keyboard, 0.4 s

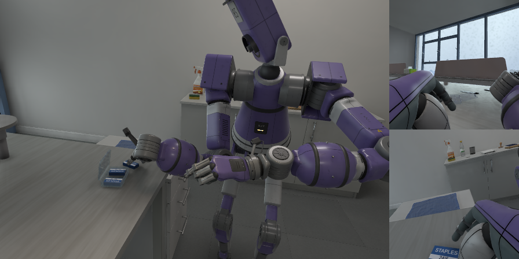R -206 425 803, -63 70 33, 47 0 88, 22, tips 15 21 124, 15 73 125, 6 44 74, -10 40 66. L 17 336 555, -76 60 25, 62 53 58, 25, tips 15 -19 125, 15 -75 125, 6 -43 74, -10 -40 66. Camera 459, 2 34 94, 100 -5 0

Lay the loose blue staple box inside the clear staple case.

R> a1 f16 w3 L> x1
